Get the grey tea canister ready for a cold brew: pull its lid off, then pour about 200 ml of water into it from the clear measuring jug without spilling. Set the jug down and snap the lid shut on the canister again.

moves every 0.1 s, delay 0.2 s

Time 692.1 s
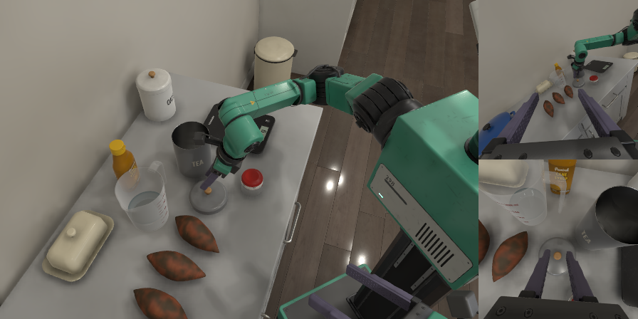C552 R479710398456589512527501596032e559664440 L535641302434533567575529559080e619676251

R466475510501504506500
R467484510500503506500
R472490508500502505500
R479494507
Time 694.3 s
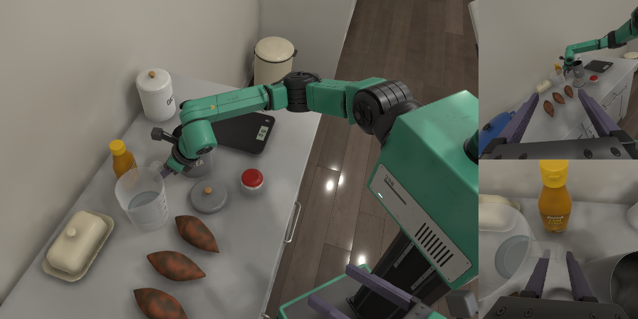C552 R447716407446582517535503594032e543664432 L535641302434533567575529560080e619676251

hold
hold
R501498500500500500468
hold
R501499500
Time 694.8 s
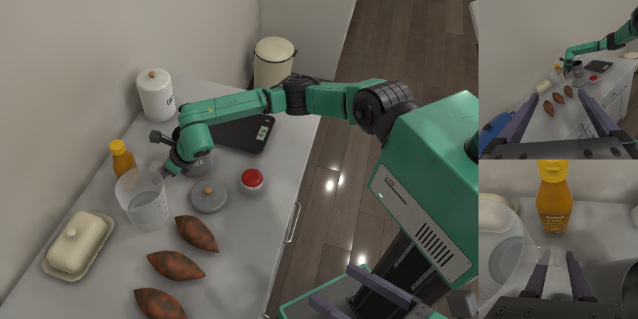C552 R445719407445582517535504594032e543665431 L535641302434533567575529560080e620676251

hold
hold
hold
hold
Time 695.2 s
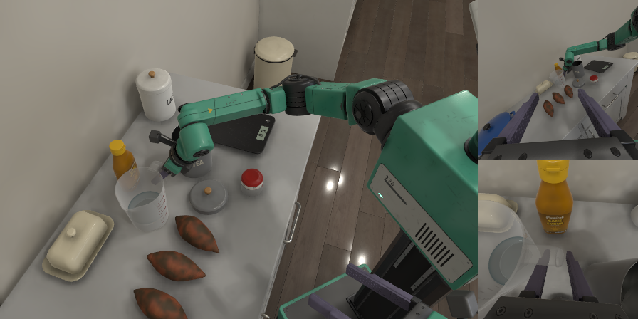C552 R445718407445582517535504594024e542665431 L535641302434533567575529559080e619676251

hold
hold
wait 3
R501498499
R501494500
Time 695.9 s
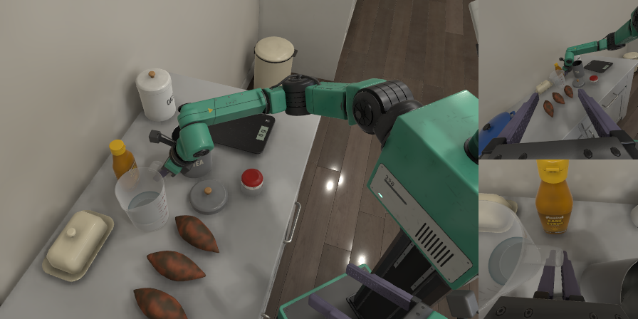C552 R445718408445582517535503594010e542665431 L535641303434533567575529559080e619676251

R501488500
R501480499
R501476499
R502476499
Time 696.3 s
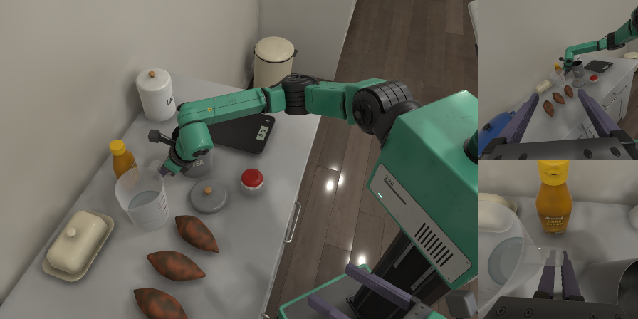C552 R445717408446582518535502594010e542665431 L535641303434533567575529559080e619676251

R502478499
R502487499
hold
R501497499
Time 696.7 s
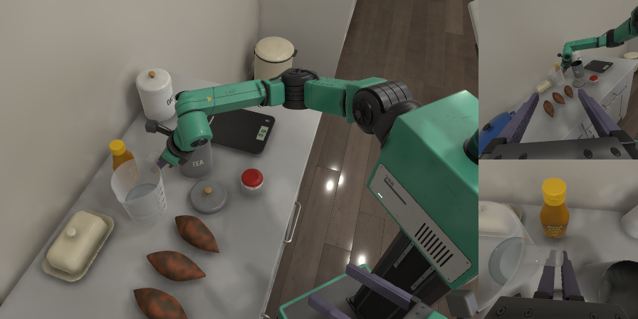C552 R445708408446582518535502594010e541661433 L535641303434533567575529559080e620676251

hold
R502495499
R503487500499498501500
R504476502501496500500
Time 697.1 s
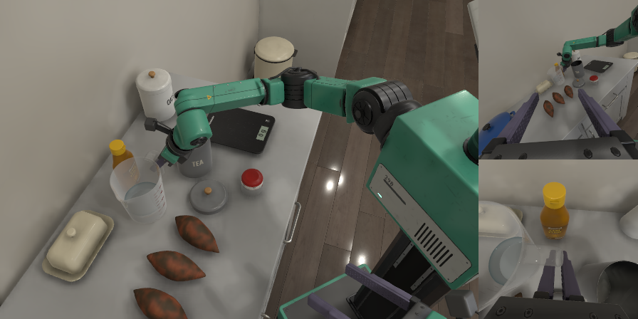C552 R445707408446582518535502594010e541661433 L535641303434533567575529559080e620676251

R506468504502494500500
R506462506503493500500
R506457510505491499500e500481508
R505452513506489499500e502482508
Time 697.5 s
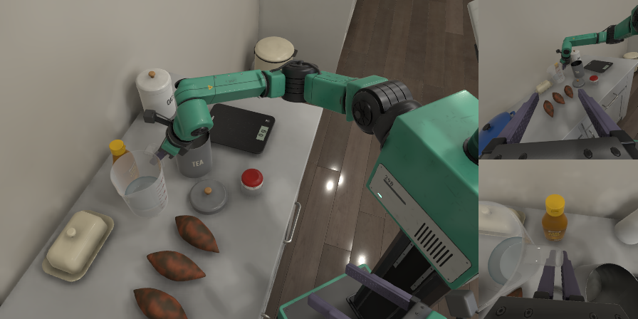C552 R446699409445582517529499596010e541656436 L535641303434533567575529559080e620676252

R505451516507487500500e503483507
R504452519508486500500e503488505
R503456521508486500500e502493503
R502461523509486501500e501498501
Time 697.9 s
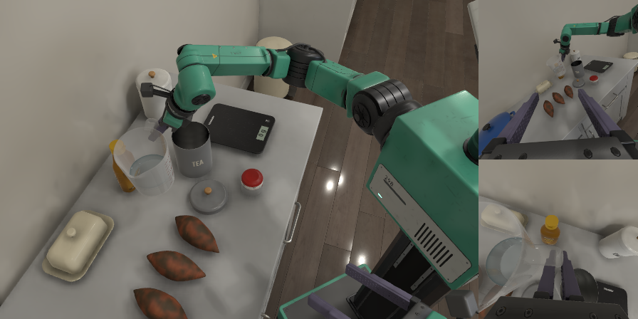C552 R448680414444581516512489599010e543648440 L535641303434533567575529559080e619676251

R500468525509486502500
R498474525508485502500
R497480525508485502500
R496485525509486503500
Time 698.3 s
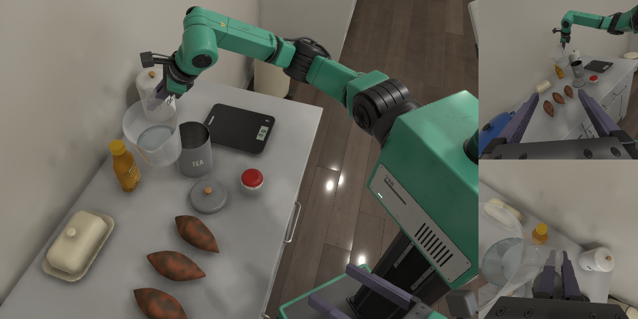C552 R448663424440579515490474596010e544647441 L535641303434533567575529559080e619676251

R495489525508486503500
R494493524508486503500
R493498522508486505500
R492502520507486505500
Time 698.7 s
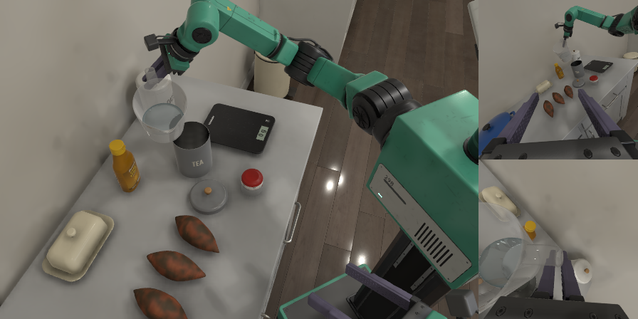C552 R445657436434575511470460587010e546649441 L535641303434533567575529559080e619676251

R491506518507485505500
R490508516507485505500
R489511514507485505500
R488514511506485506500
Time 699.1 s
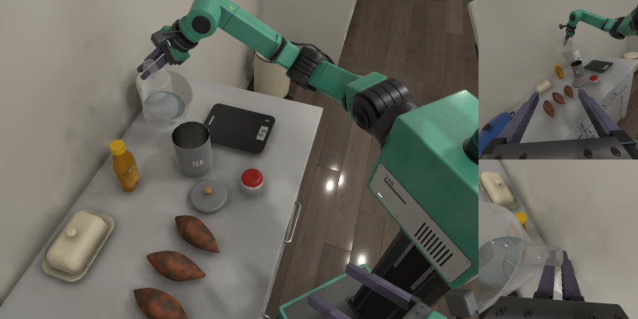C552 R440659445427568505455447572010e547653440 L535641303434533567575529559080e619676251

R488515508506486506500
R488516505506487506500
R490515502504489505500
R492513500503491504500
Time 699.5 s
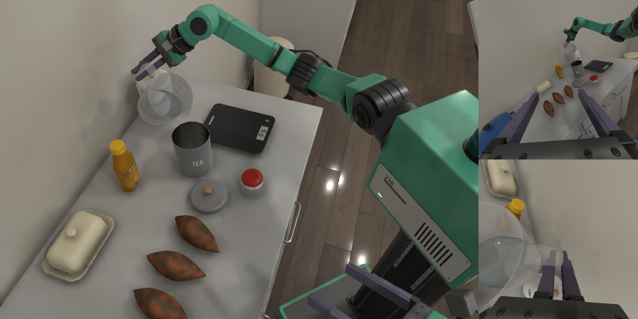C552 R434666451421561495446435554010e547656439 L535641303434533567575529559080e619676251

R494509499502493503500
R496506498502494503500
R499502498
hold
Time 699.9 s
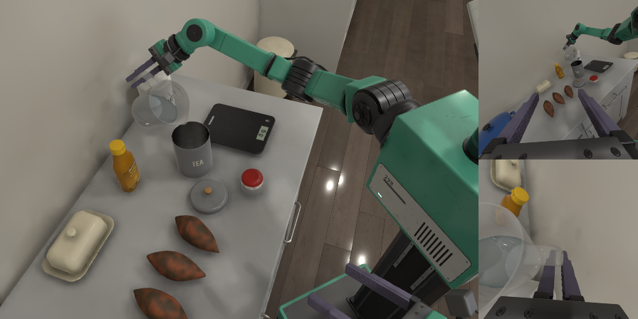C552 R429673452418556487445428542010e544658436 L535641303434534567575529560080e619676251

R503497498
R503497498500500499500
hold
hold
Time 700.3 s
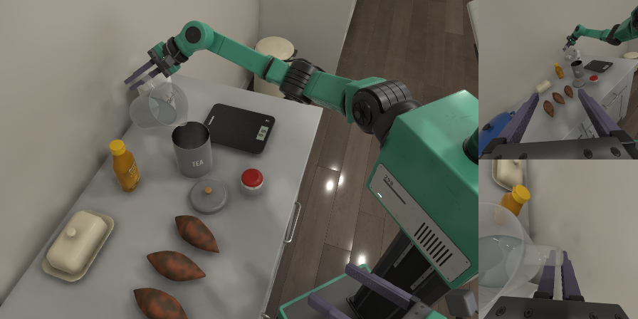C552 R428674452417554486445427540010e543659435 L535641303434533567575529559080e620676251

hold
hold
R504496499
R504496499500500499500
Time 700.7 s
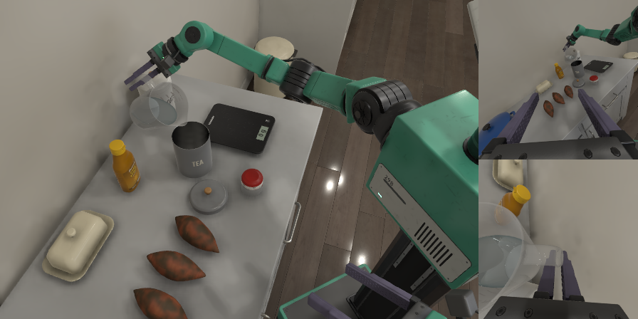C552 R427674452418555486444427540010e543658435 L535641303434533567575529559080e619676251

hold
R503497499
hold
hold
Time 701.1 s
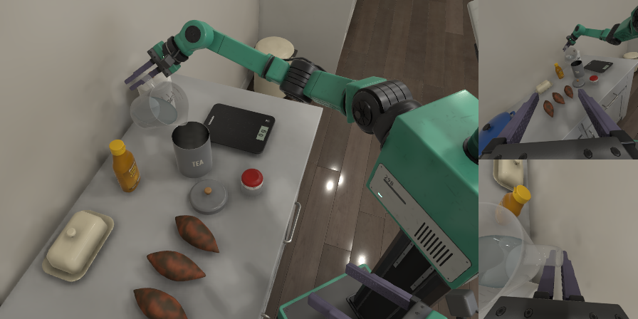C552 R428674452418555486444427539010e543658436 L535641303434533567575529559080e619676251

hold
hold
hold
hold
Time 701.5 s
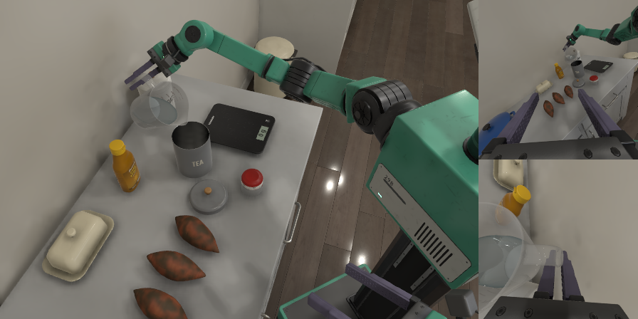C552 R428674452418555486444427539010e543658436 L535641303434533567575529559080e619676251

hold
hold
hold
R504495498501499502500
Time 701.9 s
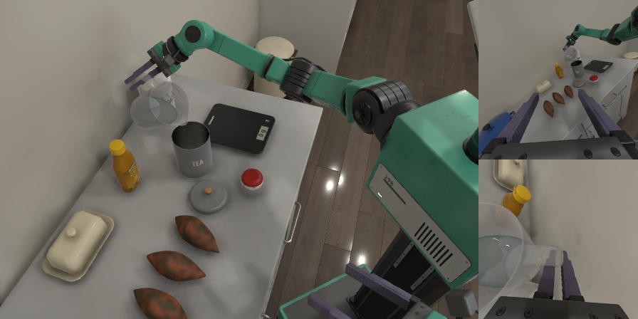C552 R428674452418555486444427539010e543658436 L535641303434533567575529559080e619676251

R505493497502499503500
R506492496502500504500
R506491496502500505500
R506491496502500505500
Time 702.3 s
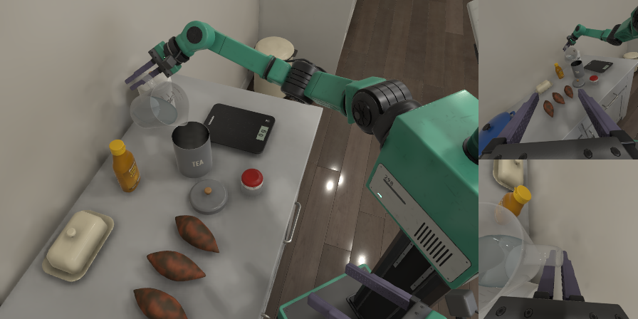C552 R428673452417553486446425538010e544659436 L535641303434534567575529559080e619676251

R506491496502500504500
R505492496502499504500
R505493497502499503500
R505494497501500503500
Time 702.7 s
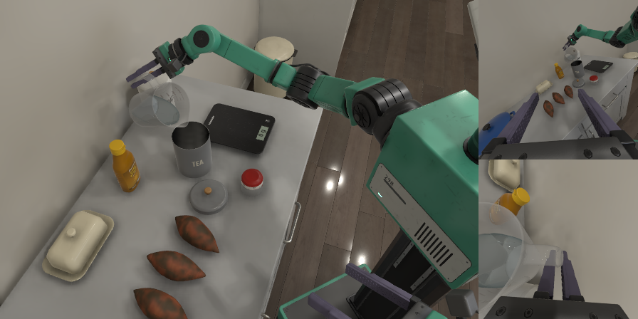C552 R430670450413548488452420535010e548663436 L535641303434533567575529559080e619676251

R504494497501500502500
R504495498501500502500
R504495498501500502500
R504495498501500502500
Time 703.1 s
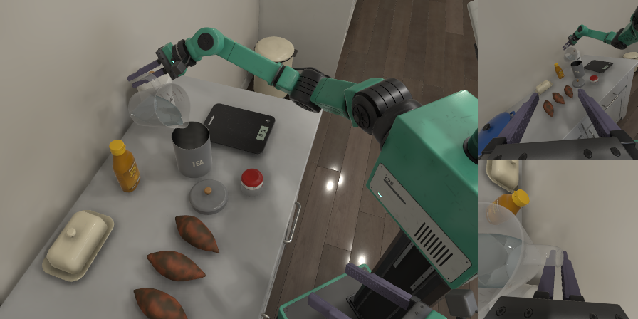C552 R431669449411544489455417532010e550666435 L535641303434534567575529559080e619676251

R504494498501500502500
R505495498501500502500
R505495498502500502500
R504495497502500502500
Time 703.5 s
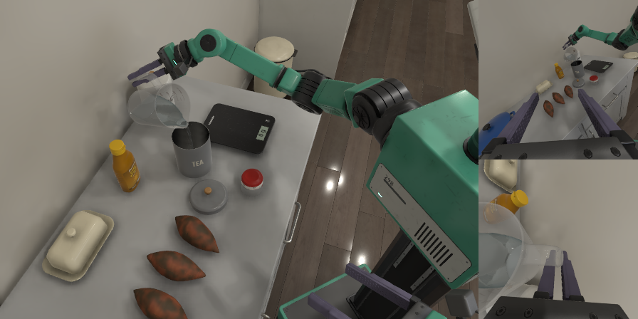C552 R431668449409541490458415531010e551667435 L535641303434534567575529559080e619676251

R504495497501500502500
R504495498501500502500
R505495498501500502500
R505495498501500502500
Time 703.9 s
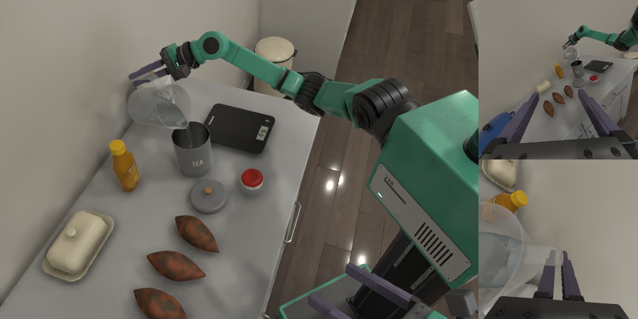C552 R432667448408538491461413528010e553669434 L535641303434533567575529559080e619676251

R504495498501500502500
R504495497501500502500
R505495497501500502500
R505495498501500502500
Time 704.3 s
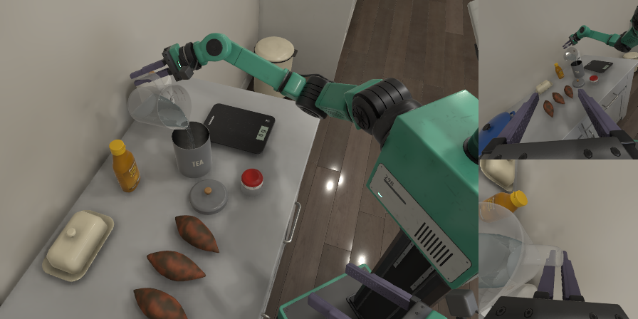C552 R433666448407535492464411527010e554670434 L535641303434533567575529559080e619676251

R504495498502500502500
R504495498502500502500
R505496498501500502500
R504495497501500502500
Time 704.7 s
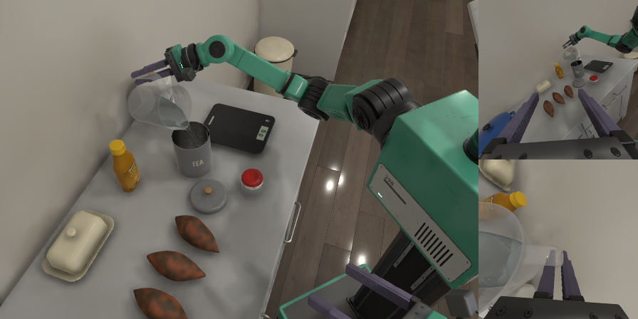C552 R434664447406532493467409525010e556672433 L535641303434533567575529559080e619676251

R504495497501500502500
R504495498501499502500
R504495498
R504496498501500501500
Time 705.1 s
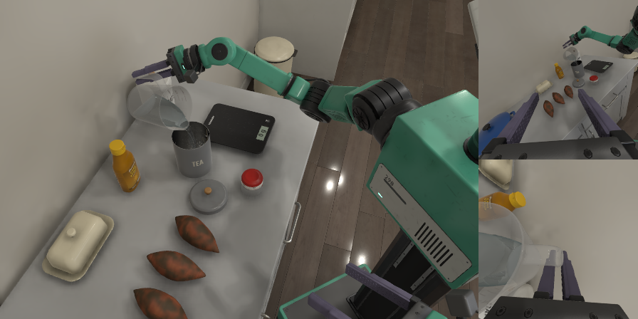C552 R435664446405530494470407523010e557673433 L535641303434533567575529559080e619676251

R504496498501501502500
hold
hold
hold
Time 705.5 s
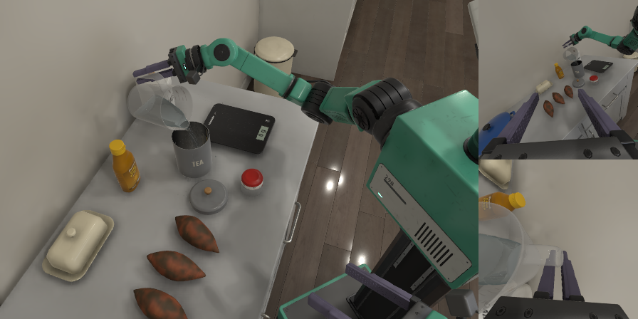C552 R436663446404527494472406521010e558674432 L535641303434533567575529559080e619676251

hold
hold
hold
R502498499
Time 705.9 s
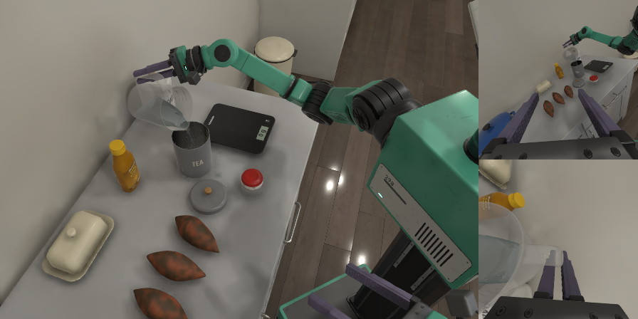C552 R436662446404527494472406521010e558674432 L535641303434533567575529559080e619676251

hold
hold
hold
hold
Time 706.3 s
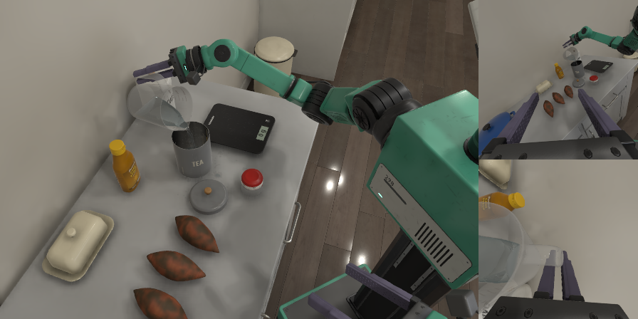C552 R436663446404527494472406521010e558674432 L535641303434533567575529559080e619676251

hold
hold
R500500501499500498500
R497503502498500496500
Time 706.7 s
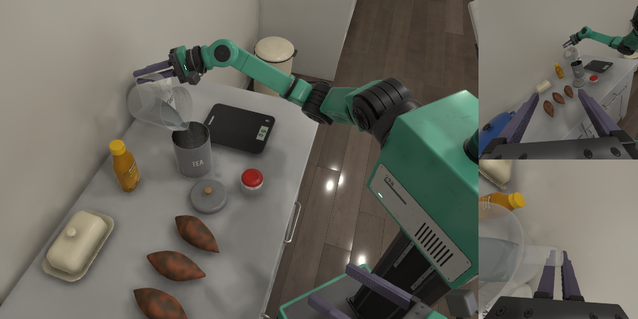C552 R436663446404527494472406521010e558674432 L535641303434533567575529559080e619676251

R495506504496500494500
R493509505494500491500
R491511506492500488500
R490514507491500487500
